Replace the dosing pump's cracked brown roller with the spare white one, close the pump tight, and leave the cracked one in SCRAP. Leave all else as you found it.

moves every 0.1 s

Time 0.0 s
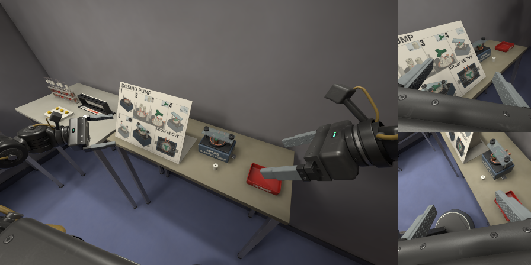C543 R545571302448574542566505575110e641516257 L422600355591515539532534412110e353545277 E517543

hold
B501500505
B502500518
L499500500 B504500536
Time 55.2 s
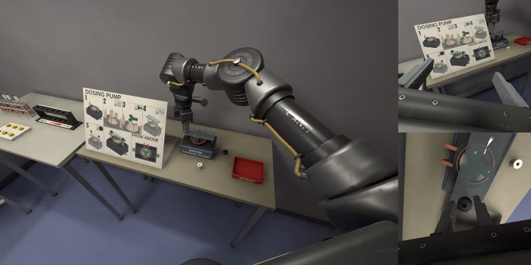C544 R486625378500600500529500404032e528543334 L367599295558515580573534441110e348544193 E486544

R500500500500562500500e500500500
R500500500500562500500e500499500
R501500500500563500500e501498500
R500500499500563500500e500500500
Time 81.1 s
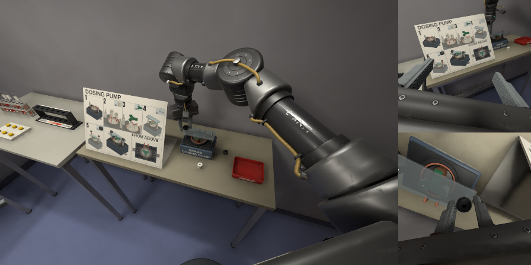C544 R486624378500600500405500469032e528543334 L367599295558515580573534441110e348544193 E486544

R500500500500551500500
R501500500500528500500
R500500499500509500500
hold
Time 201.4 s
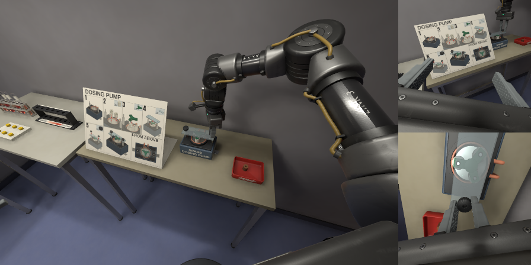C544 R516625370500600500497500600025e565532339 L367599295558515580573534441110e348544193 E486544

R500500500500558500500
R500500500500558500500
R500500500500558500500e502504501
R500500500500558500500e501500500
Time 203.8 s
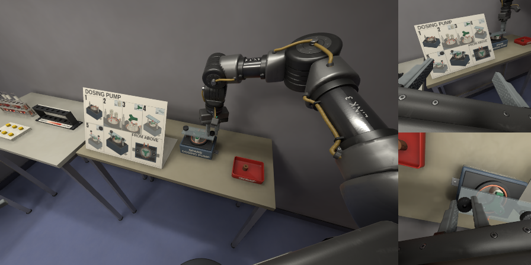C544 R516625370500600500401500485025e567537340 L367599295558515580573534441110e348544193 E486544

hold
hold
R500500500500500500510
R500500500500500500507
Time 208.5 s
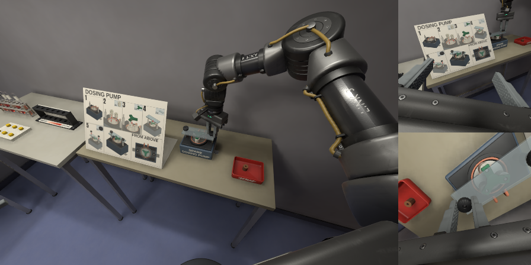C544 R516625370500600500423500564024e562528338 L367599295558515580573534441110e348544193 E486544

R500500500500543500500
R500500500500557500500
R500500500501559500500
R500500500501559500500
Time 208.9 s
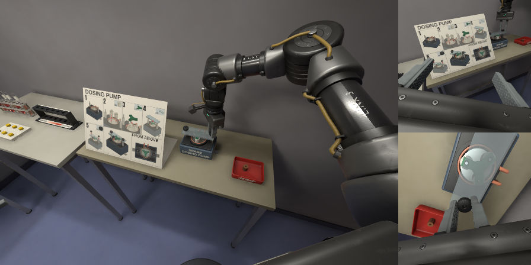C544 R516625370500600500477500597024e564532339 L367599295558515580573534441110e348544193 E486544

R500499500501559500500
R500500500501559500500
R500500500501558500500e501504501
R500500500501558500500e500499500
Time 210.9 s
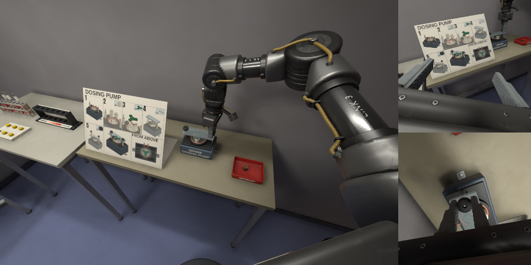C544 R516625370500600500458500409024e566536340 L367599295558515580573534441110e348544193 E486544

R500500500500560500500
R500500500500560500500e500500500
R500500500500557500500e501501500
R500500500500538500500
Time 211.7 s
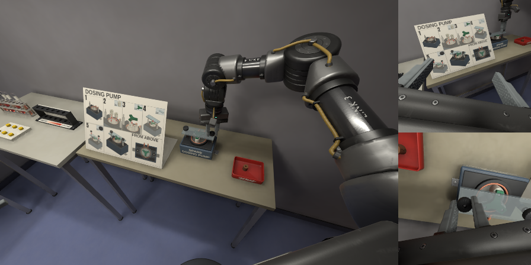C544 R516625370500600500401500487025e566536340 L367599295558515580573534441110e348544193 E486544

hold
hold
hold
R500498500
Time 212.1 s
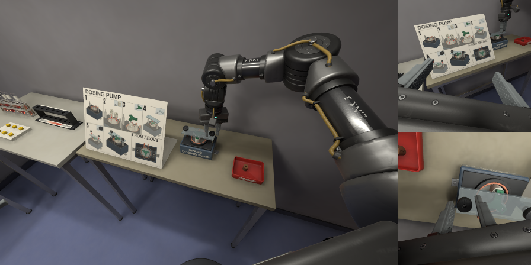C544 R516625370500600500401500488038e566537340 L367599295558515580573534441110e348544193 E486544

R500490499
R500480499
R504469497e506477494
R507463495500499500522e507468491
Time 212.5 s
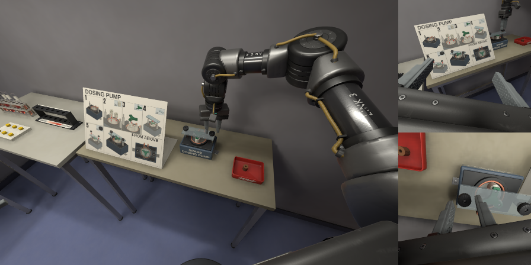C544 R517619370500600500401500488038e567532339 L367599295558515580573534441110e348544193 E486544

R510468493500493500500e511468490
R512476491500487500500
R515483489500483500500
R518485488499482500500
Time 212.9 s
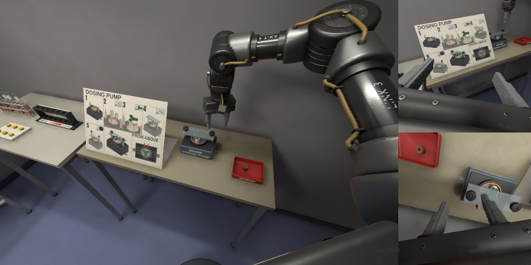C544 R521609367500600501403500475060e572523336 L367599295558515580573534441110e348544193 E486544

R520486486499482500500
R520485485500482500500
R518487486500485500500
R514490490500488500500
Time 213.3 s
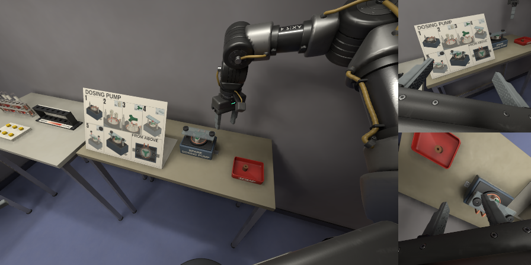C544 R528604362500600501411500455060e581518333 L367599295558515580573534441110e348544193 E486544

R508495494499493500500
R503498498
hold
hold
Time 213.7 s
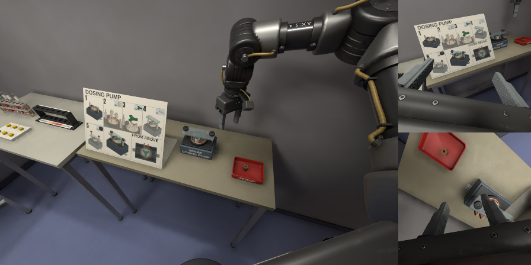C544 R531602360500600500415500447060e584517332 L367599295558515580573534441110e348544193 E486544

hold
hold
hold
hold
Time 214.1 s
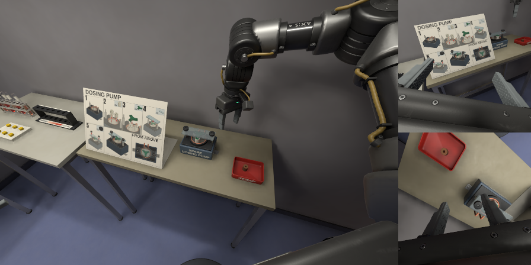C544 R531602360500600500415500448060e584517332 L367599295558515580573534441110e348544193 E486544

hold
hold
hold
hold
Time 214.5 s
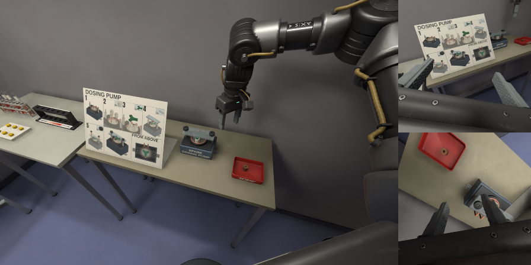C544 R531602360500600500415500448060e584517332 L367599295558515580573534441110e348544193 E486544

done
